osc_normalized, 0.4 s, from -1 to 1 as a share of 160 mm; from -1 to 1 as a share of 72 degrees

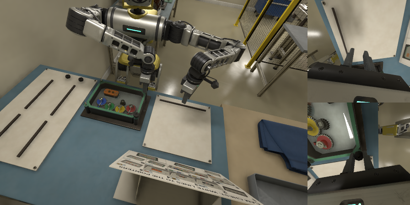R 296 113 89, 0 0 -100, -100 0 0, 25. L 373 322 155, 0 0 -100, 90 -43 0, 28. Base. Camera 873 196 692, -63 -3 -77, -17 98 11

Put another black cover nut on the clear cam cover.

[-0.004, 0.000, -0.001, -0.004, -0.002, -0.648, 0.69, 0.000, 0.000, 0.000, 0.000, 0.000, 0.000, 0.49, 0.000, 0.000, 0.000]
